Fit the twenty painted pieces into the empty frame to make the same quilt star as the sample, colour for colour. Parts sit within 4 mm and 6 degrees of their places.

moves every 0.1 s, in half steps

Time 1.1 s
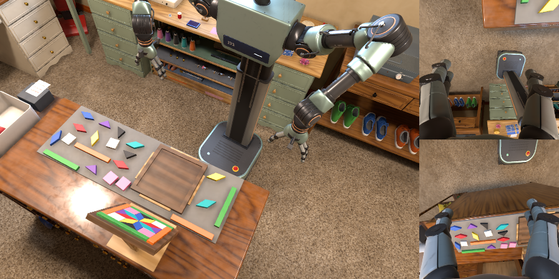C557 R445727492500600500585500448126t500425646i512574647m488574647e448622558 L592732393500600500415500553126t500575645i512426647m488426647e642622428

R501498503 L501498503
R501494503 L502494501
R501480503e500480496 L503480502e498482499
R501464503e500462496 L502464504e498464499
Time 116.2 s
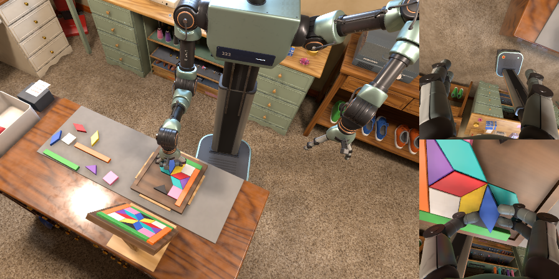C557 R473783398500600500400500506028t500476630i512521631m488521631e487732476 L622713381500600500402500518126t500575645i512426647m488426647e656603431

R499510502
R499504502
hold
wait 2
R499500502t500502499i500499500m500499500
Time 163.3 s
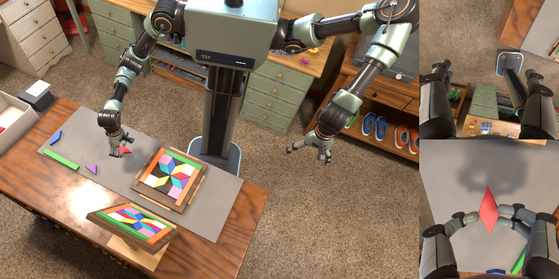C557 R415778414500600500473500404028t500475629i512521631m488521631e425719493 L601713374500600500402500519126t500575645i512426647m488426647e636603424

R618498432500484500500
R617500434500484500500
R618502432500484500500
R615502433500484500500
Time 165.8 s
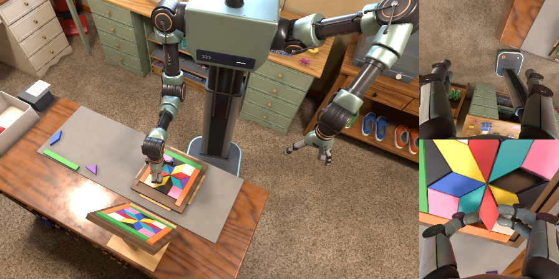C557 R460784386500600500494500400028t500475630i512521630m488520631e474730465 L602713374500600500402500519126t500575645i512426647m488426647e636603425

R499510502
R499506502
hold
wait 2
R499500502t500501500i500499500m500499500
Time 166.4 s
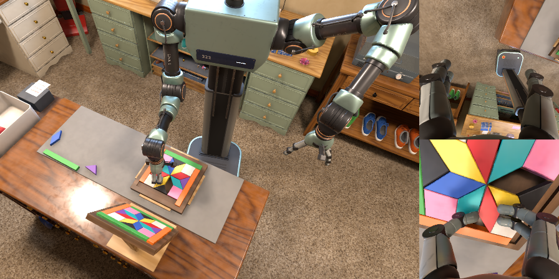C557 R460785386500600500494500400028t500475630i512521630m488520631e474731465 L602713374500600500402500519126t500575645i512426647m488426647e636603425

Rt500499500i500501500m500501500
Rt500498500i500503500m500503500
R498498503t500496500i500504500m500504500
R498494503t500497500m500504500
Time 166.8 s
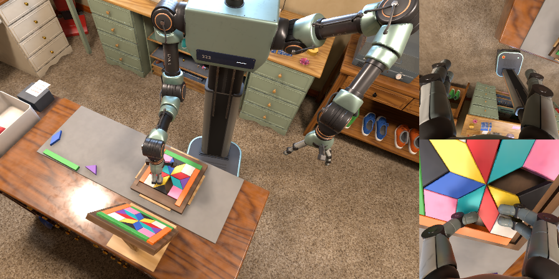C557 R460785386500600500494500400031t500474630i512522631m488521631e474731465 L602713374500600500402500519126t500575645i512426647m488426647e636603425

R499484502i500503500m500504500
R495472504500498500500t500501500
R475448517500494500500
R450432535500488500500
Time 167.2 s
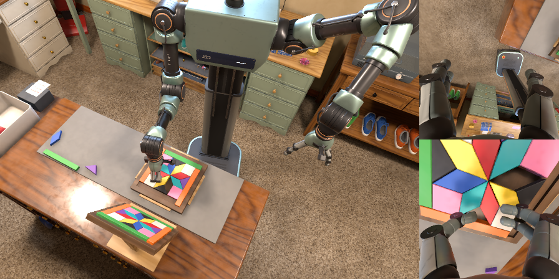C557 R458779388500600500496500400036t500473630i512525631m488526631e473731465 L602713374500600500402500519126t500575645i512426647m488426647e636603425

R427452549500484500500
R418484555500482500500
R436498542500486500500
R465498523500492500500
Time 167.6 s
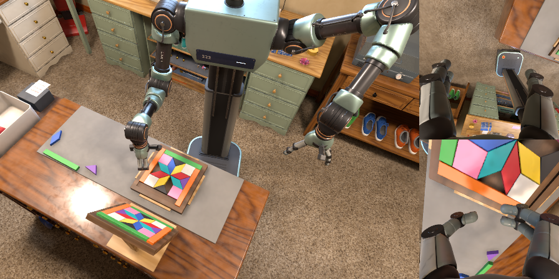C557 R444773397500600500508500400036t500473630i512526631m488526631e457731474 L602713375500600500402500519126t500575645i512426647m488426647e636603425

R488498509
hold
hold
R499498502
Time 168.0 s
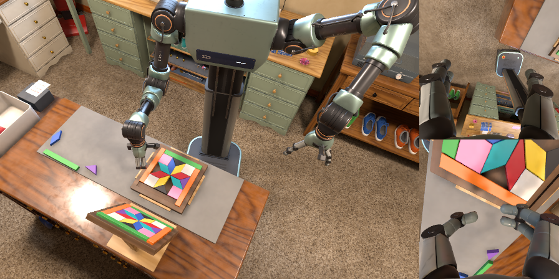C557 R442773398500600500509500400036t500473630i512526631m488526631e455731475 L602713374500600500402500519126t500575645i512426647m488426647e636603424

B500499501
B494494509
R498500503 B484485524
B474475540
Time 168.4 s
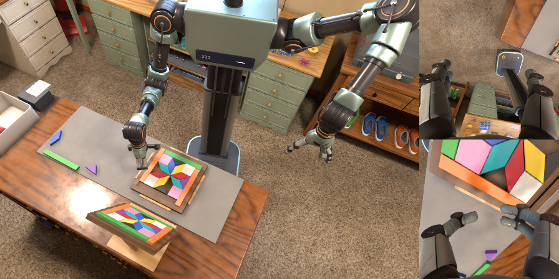C557 R443773397500600500511500401036t500473630i512526631m488526631e453731476 L603714377500600500401500517126t500575645i512426647m488426647e636603432

B466467553
B460462561
B457459565
B460461562
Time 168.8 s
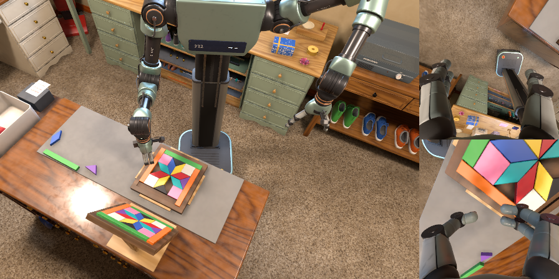C557 R448772404500600500529500404036t500473630i512526631m488526631e443731482 L609713414500600500400500498126t500575645i512426647m488426647e632603470

B466466555
B474474543
B483484528
B493494511
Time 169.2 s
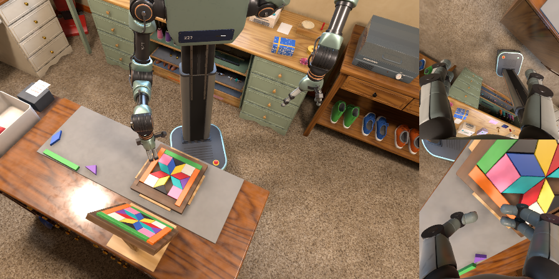C557 R450773407500600500542500409036t500473630i512526631m488526631e437731483 L608712439500600500401500485126t500575645i512426647m488426647e624603496

hold
hold
hold
hold
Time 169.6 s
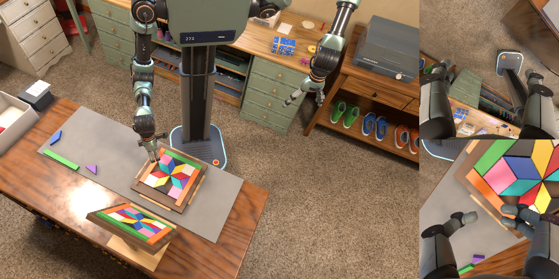C557 R451773406500600500542500409036t500473630i512526631m488526631e437731483 L610713438500600500401500485126t500575645i512426647m488426647e624603497

hold
hold
hold
hold
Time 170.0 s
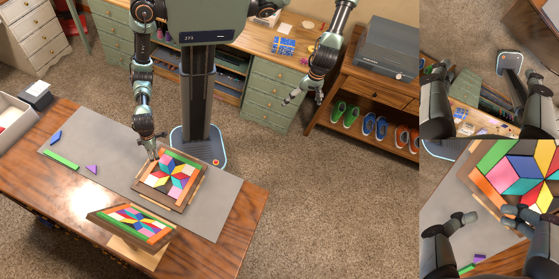C557 R450773407500600500542500409036t500473630i512526631m488526631e436731484 L609713439500600500401500485126t500575645i512426647m488426647e625603497

R497500498
R475498494500496500500
R445498489500490500500
R409498483500484500500
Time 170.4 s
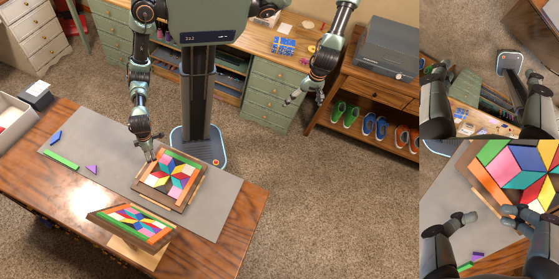C557 R445773405499600500545500411036t500473630i512526631m488526631e430730482 L609713438500600500401500485126t500575645i512426647m488426647e625603497

R381498480498480499500
R365498482498476499500
R366500487501476498500
R371498495500476500500
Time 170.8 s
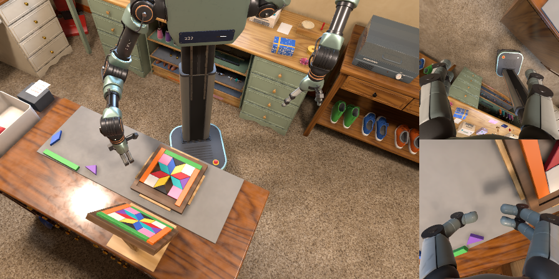C557 R418773401500600500559500420036t500473630i512526631m488526631e406719480 L609713438500600500401500485126t500575645i512426647m488426647e625603497

R377496504500478500500
R379496512500478500500
R381498518498476499500
R380498526500476500500
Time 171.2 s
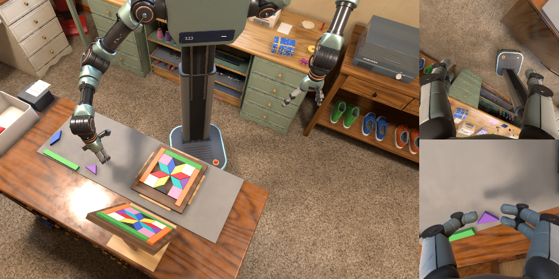C557 R391773403500600500573500431036t500473630i512526631m488526631e389705482 L609713438500600500401500485126t500575645i512426647m488426647e625603497

R381498532499476502500
R381498539499476502500
R383498547500476500500
R388496555500478500500
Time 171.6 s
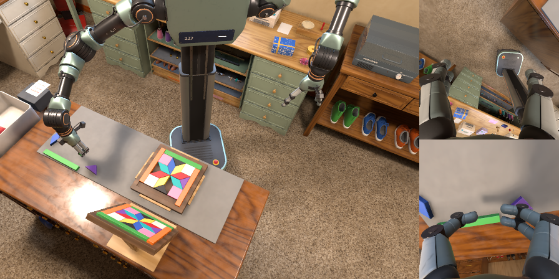C557 R366773411500600500584500445036t500473630i512526631m488526631e378691486 L609713438500600500401500485126t500575645i512426647m488426647e625603497

R388498562500476500500
R391502569500476500500
R392510574499476502500
R408532568499480502500
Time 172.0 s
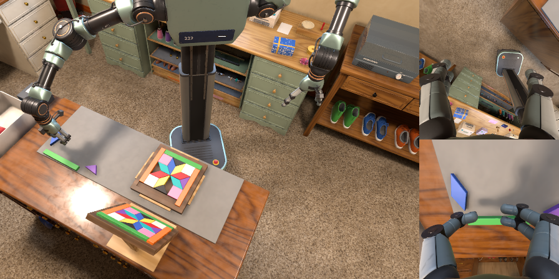C557 R342774425500600500592500461036t500473630i512526631m488526631e373680489 L609713438500600500401500485126t500575645i512426647m488426647e625603497

R424550561499484502500
R455546542500488500500
R477530526
R494512510
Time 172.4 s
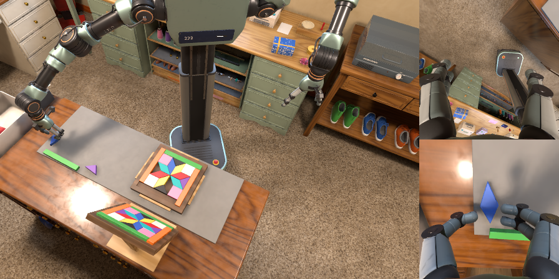C557 R330783434501600500595499469036t500473630i512526631m488526631e376688487 L609713438500600500401500485126t500575645i512426647m488426647e624603497

hold
R503498502
hold
hold
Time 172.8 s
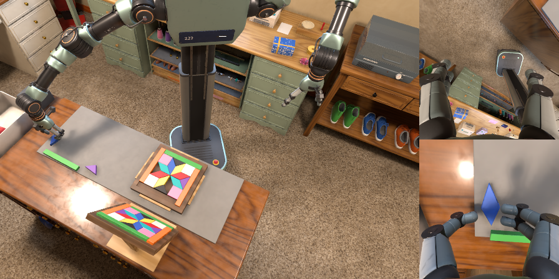C557 R330784435500600500595500469036t500473630i512526631m488526631e377689487 L609713438500600500401500485126t500575645i512426647m488426647e625603497

hold
R503498502
R506496501
R506496501
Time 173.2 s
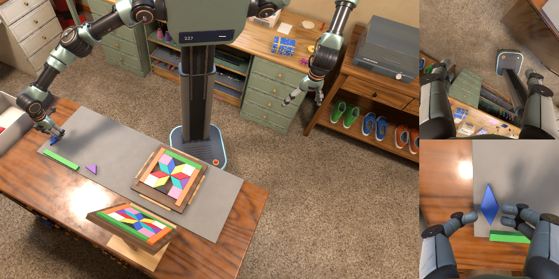C557 R330784434500600500595500469036t500473630i512526631m488526631e376689488 L609713438500600500401500485126t500575645i512426647m488426647e624603497

R503496502
hold
hold
R501508503
R501518503
